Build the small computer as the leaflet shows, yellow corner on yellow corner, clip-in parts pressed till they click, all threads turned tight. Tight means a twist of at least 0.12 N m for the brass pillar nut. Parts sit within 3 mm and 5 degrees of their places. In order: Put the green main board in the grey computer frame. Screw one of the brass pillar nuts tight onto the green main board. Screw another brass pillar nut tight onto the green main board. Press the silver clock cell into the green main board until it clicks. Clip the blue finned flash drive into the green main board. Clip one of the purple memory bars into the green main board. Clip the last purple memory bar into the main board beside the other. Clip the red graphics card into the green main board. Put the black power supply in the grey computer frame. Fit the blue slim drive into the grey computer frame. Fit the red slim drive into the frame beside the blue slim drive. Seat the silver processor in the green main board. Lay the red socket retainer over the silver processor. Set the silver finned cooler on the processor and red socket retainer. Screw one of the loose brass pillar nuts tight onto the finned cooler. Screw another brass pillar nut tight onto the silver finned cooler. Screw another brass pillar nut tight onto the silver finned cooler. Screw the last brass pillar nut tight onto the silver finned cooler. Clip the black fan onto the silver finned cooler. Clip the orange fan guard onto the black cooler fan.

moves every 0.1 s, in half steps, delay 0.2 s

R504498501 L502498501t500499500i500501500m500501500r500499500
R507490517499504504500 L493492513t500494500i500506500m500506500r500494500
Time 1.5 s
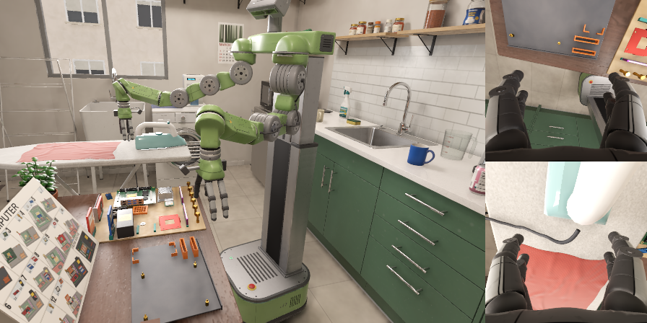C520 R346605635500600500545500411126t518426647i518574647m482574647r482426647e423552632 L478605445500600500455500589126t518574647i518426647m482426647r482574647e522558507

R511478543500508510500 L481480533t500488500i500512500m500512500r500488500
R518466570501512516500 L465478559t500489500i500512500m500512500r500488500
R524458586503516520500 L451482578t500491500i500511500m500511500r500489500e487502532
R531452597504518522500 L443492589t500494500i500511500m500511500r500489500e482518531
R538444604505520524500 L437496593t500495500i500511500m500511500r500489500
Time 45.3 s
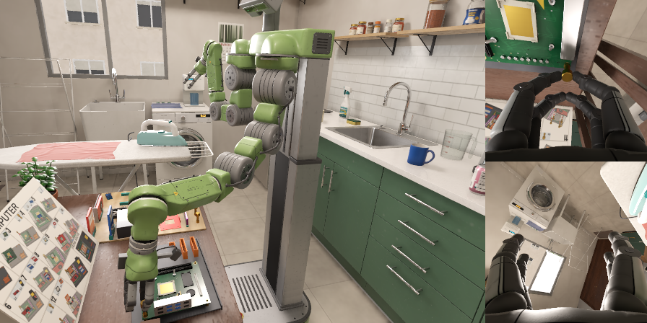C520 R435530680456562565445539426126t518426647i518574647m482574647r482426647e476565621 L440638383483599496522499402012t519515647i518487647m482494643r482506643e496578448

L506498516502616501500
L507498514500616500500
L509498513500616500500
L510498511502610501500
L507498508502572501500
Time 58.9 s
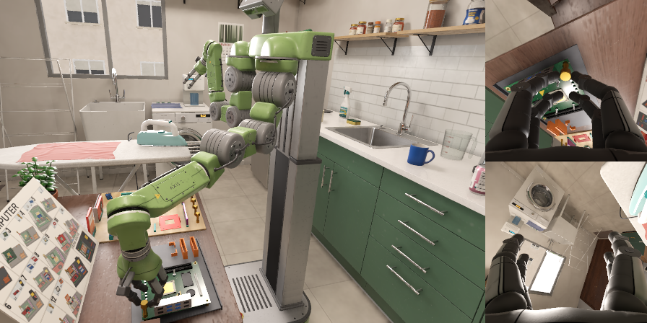C520 R435531680456562565445539426126t518426647i518574647m482574647r482426647e476565621 L445638388504598518403500523015t519514647i518483647m482489646r482512646e487558437

L512498493500616500500t500489496
L510498489500616500500i500516494m500506497
L507498486500618500500
L504498486499618502500i500515494
L500498487499616502500
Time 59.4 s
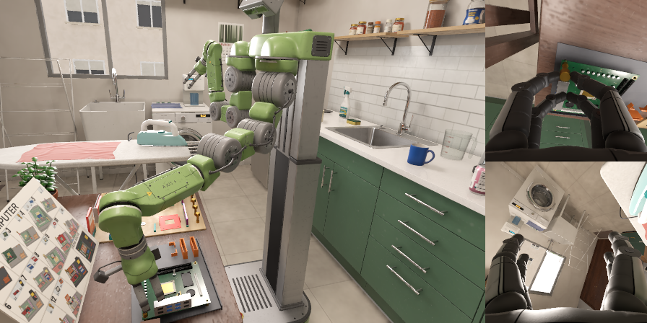C520 R435531680456562565445539426126t518426647i518574647m482574647r482426647e476565621 L448638386517598506469499595013t518512647i518484647m482495644r482507644e485563440

L495498487500616500500
L493498488500618500500
L490498489499618502500
L486498491499616502500
L485498495500616500500
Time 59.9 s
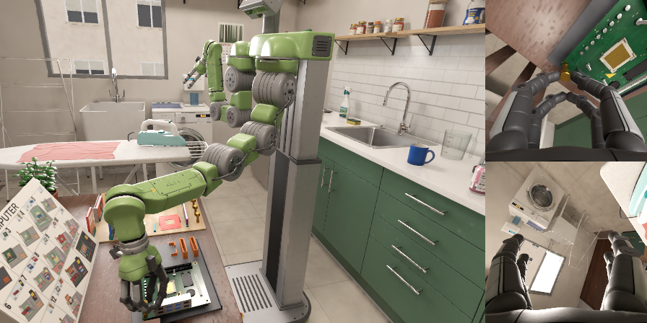C520 R435530680456562565445539426126t518426647i518574647m482574647r482426647e476565621 L448638382515598490559499581013t518512647i518484647m482495644r482507644e488571446

L484498497502616501500
L482498500501618503500
L482498505501618503500
L485498508499616502500
L486498511501616503500
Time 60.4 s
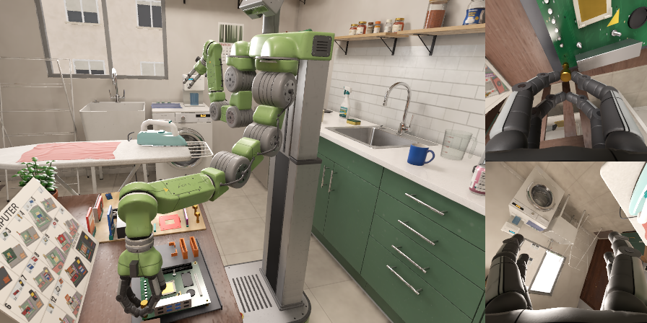C520 R435530680456562565445539426126t518426647i518574647m482574647r482426647e476565621 L444638380497598483598499480013t518514647i518485646m482495644r482507644e494579451

L487498514502616501500
L490498517502618501500
L493498519502618501500t500488495i500512496
L496498518501616503500
L500498520502616501500
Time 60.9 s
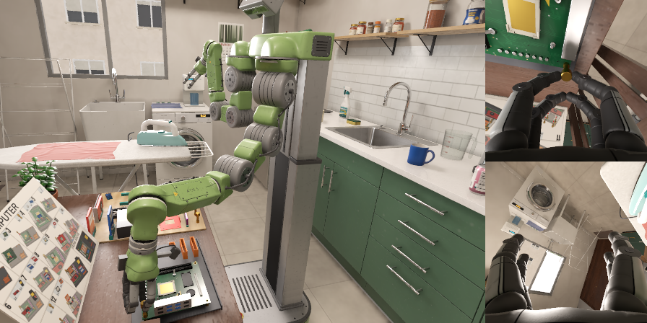C520 R435530680456562565445539426126t518426647i518574647m482574647r482426647e476565621 L440638382484599494531499405013t518514648i518486646m482495644r482507644e496580449

L504498520502616501500
L507498519502616501500
L508498517502616501500
L511498514500616500500
L513498510500610500500
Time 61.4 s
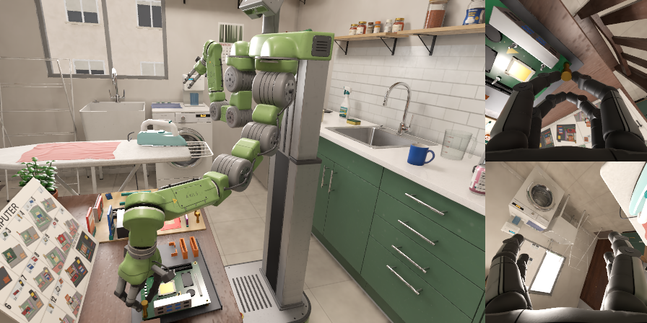C520 R435530680456562565445539426126t518426647i518574647m482574647r482426647e476565621 L441638386485598510442499418013t518514647i518485647m482495644r482507644e494578444

L510498507502570501500
L505498504502528501500
hold
hold
L501498503500498500500t500491496i500510496m500504498r500496498
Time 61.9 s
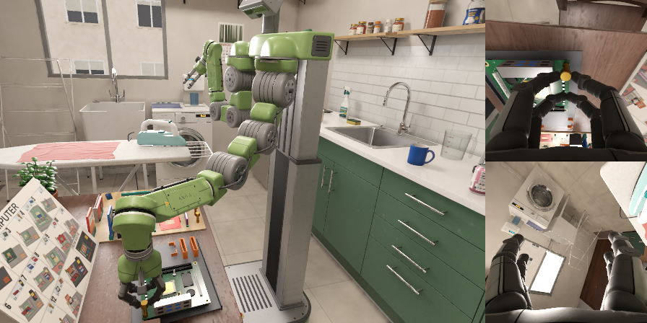C520 R435530680456562565445539426126t518426647i518574647m482574647r482426647e476565621 L443638388494598517405499469013t519513647i518485647m482495644r482507644e491575441

L501498503500488500500t500497499i500503499m500501500r500499500
L496498500500448500500t500501500i500499500m500499500r500501500
L493498497500406500500t500501500i500499500m500499500r500501500
L493498492500384500500t500502500i500498500m500498500r500502500
L494498489500378500500t500502500i500498500m500497500r500503500
L495498487500378500500t500504500i500495500m500493501r500506501
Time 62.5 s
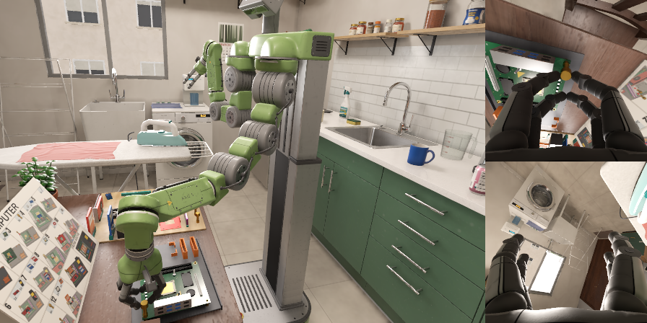C520 R435531680456562565445539426126t518426647i518574647m482574647r482426647e476565621 L441638387487598513428500431016t519516648i518483647m482493644r482508644e494577443

L498498486500378500500t500504499i500498500m500491502r500507502
L500500485500378500500m500492502r500507502
L504498486498380499500t500500499m500494502r500505502
L508498488498380499500m500496501
L510498489500378500500r500502501
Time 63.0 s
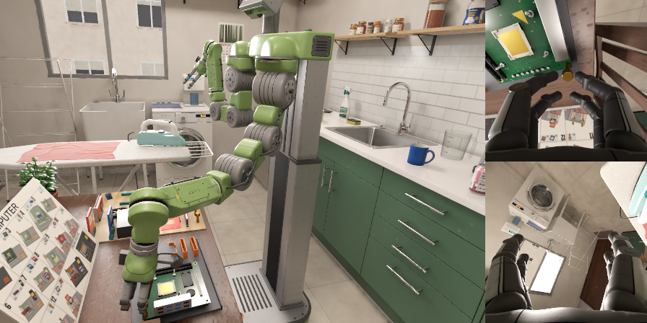C520 R435531680456562565445539426126t518426647i518574647m482574647r482426647e476565621 L440638383483598495528500404025t519521647i518480647m482484646r482516646e496579449

L513500491500378500500t500499500
L514500493500380500500r500501500
L515498496500380500500
L516498499500378500500
L516498503498378499500
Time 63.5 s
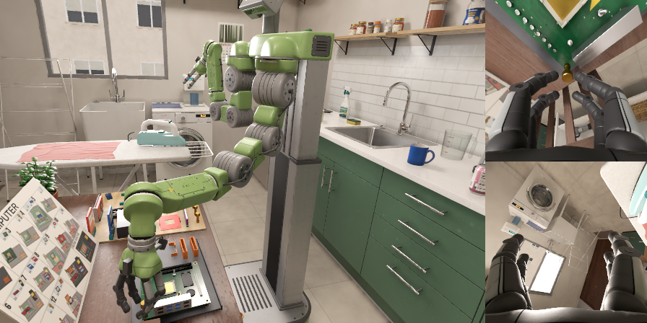C520 R435531680456562565445539426126t518426647i518574647m482574647r482426647e476565621 L443638380497598483598500479023t519519647i518480647m482481647r482519647e493576451

L514498507498378499500
L514498509500380500500
L512498512500378500500
L511498514500378500500
L507498514500378500500
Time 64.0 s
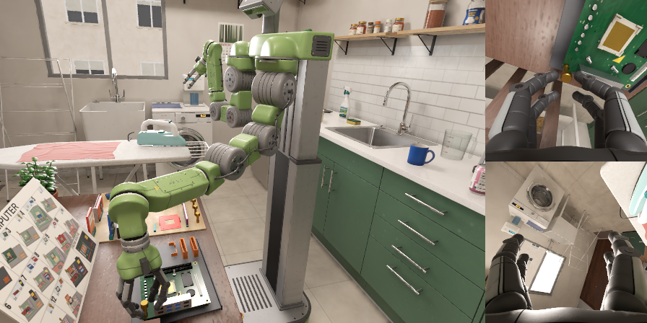C520 R435531680456562565445539426126t518426647i518574647m482574647r482426647e476565621 L447638382514598489564499577023t519519647i518480647m482481647r482519647e488568446

L504498515500380500500
L500498515500386500500
L499498511500426500500
hold
hold
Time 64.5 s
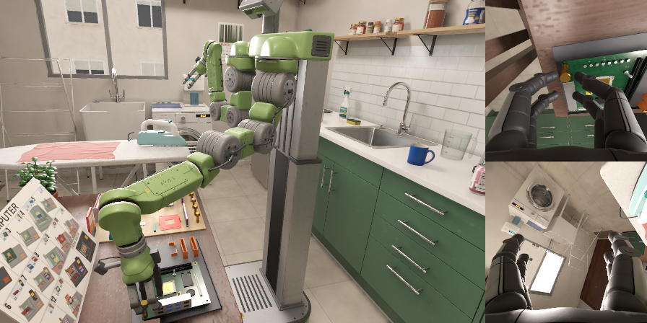C520 R435531680456562565445539426126t518426647i518574647m482574647r482426647e476565621 L448638386517598507466499594023t519519647i518480647m482481647r482519647e485558439

L502498501499500502500
hold
L502498501500500500500
hold
hold
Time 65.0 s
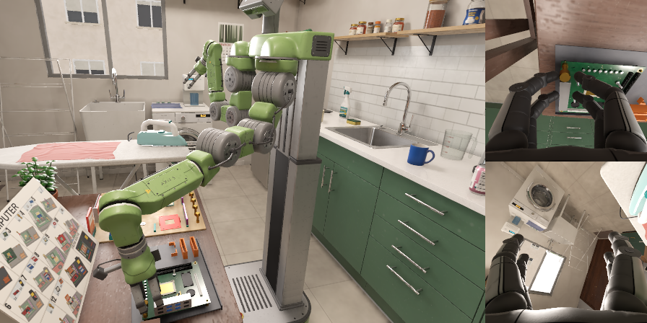C520 R435531680456562565445539426126t518426647i518574647m482574647r482426647e476565621 L448638386516598507461499592023t519519647i518480647m482481647r482519647e485558439

Lt500497500i500504500m500503500r500497500
L502498501500502500500t500495500i500506500m500505500r500495500
L502498501500504500500t500495500i500506500m500505500r500495500
Lt500495500i500501499m500505500r500495500e504520506
L502500501500504500500t500499499i500504498m500502499r500499499
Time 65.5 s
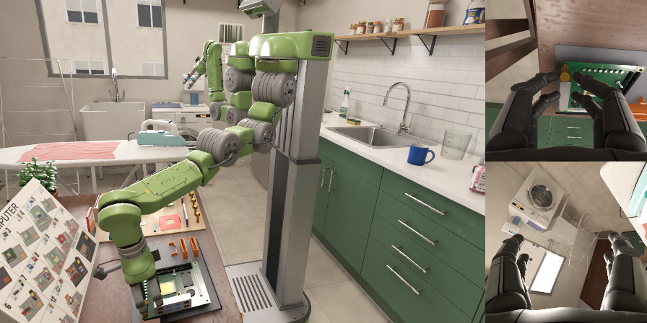C520 R435531680456562565445539426126t518426647i518574647m482574647r482426647e476565621 L448638386517598507463499593016t519515647i518483648m482485647r482515647e485558439

L502500501500510500500t500497498i500510496m500506497r500495497
L503498495500550500500t500494497i500515495m500510496r500491496
L502498490499592502500t500492497i500517494m500511496r500489496
L501498487499616502500t500492497i500515494
L499498488500620500500
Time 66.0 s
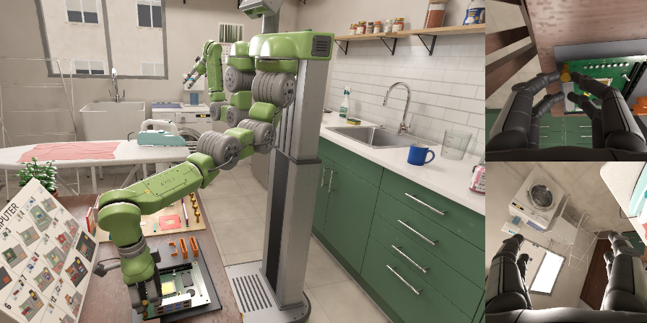C520 R435530680456562565445539426126t518426647i518574647m482574647r482426647e476565621 L448638385518598503486499599013t519514646i518484647m482493644r482508644e485560440

L494498489500622500500
L492498489500622500500
L488498492500622500500
L487498494500620500500
L486498496499620502500
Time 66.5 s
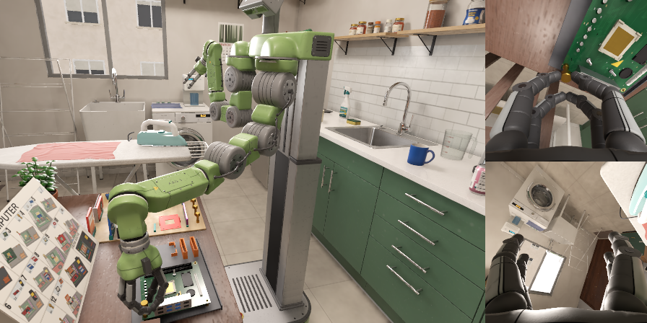C520 R435531680456562565445539426126t518426647i518574647m482574647r482426647e476565621 L446638381510598485586499551012t519514646i518486646m482494644r482506644e490571448

L487498500499620502500i500512496
L486498502499620502500
L487498505500622500500
L488498507500622500500
L489498510500620500500
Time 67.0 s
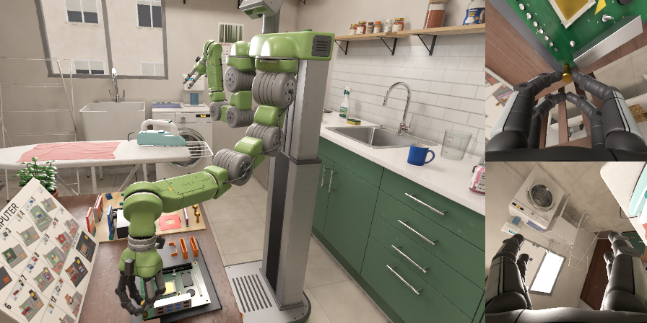C520 R436531680456562565445539426126t518426647i518574647m482574647r482426647e476565621 L442638381491598485586499448012t519515646i518487646m482494644r482506644e495577451

L490498513500620500500
L493498514501620503500
L497498516501620503500
L498498514502614501500
L499498511500574500500
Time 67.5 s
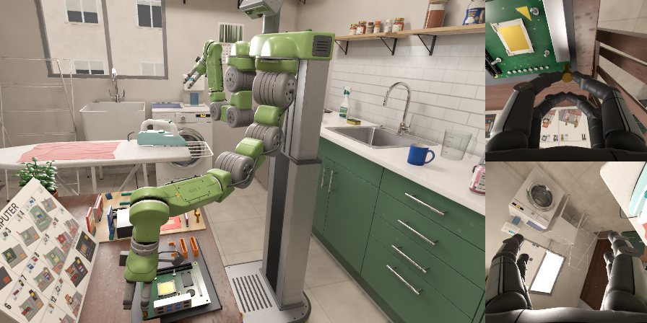C520 R435530680456562565445539426126t518426647i518574647m482574647r482426647e476565621 L441638384482598500496499400012t519515646i518487646m482494644r482506644e496577447

Le495518491
Lt499489496e497522496
L498498504502500501500
hold
hold
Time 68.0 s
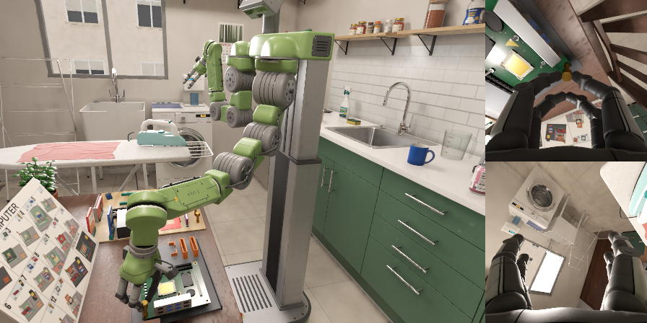C520 R435530680456562565445539426126t518426647i518574647m482574647r482426647e476565621 L440638385483598506464499407012t519514646i518486647m482494644r482506644e495577445

L498500504500500500500t499487494i501515494m500508496r500492496
L498500504500502500500t499480490i501526487m500518490r500482490
Lt499475487i501532482m500524485r500476485
L499500506500504500500t500475487i501533482m500524485r500476485
L499500506500514500500t500475486i501533481r500475485
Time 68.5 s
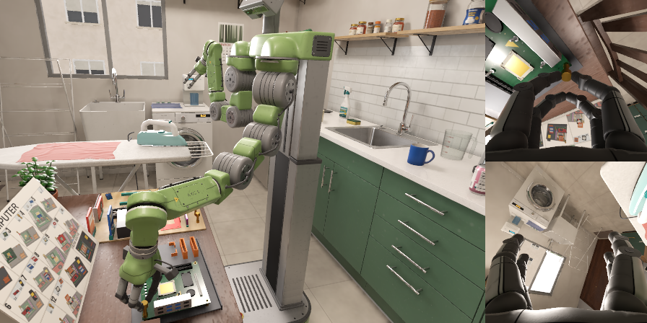C520 R435530680456562565445539426126t518426647i518574647m482574647r482426647e476565621 L440638385483598506462499407011t519513646i518486647m482495643r482505643e495577445

L501500507500526500500i501533481m500524485
L501500507500532500500i501533481r500476485
L503500508501534498500
L503500508503534499500
L503500508502534501500
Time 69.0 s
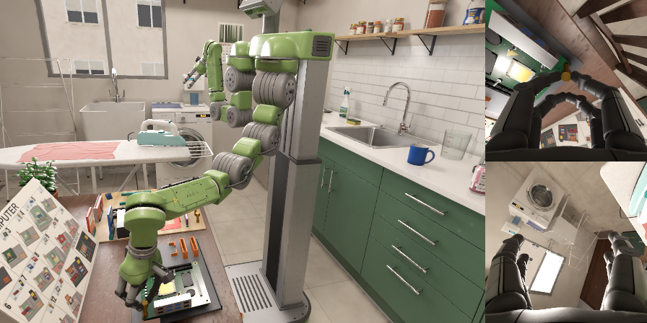C520 R435530680456562565445539426126t518426647i518574647m482574647r482426647e476565621 L441638386485598509443499418011t519513646i518486646m482495643r482505643e494576444

L503500508500534500500t499476487i501534481
L503500508500534500500i501534481
L503500508500534500500i501534481
L504500506500534500500i501534481
L504500506501534498500i502534481
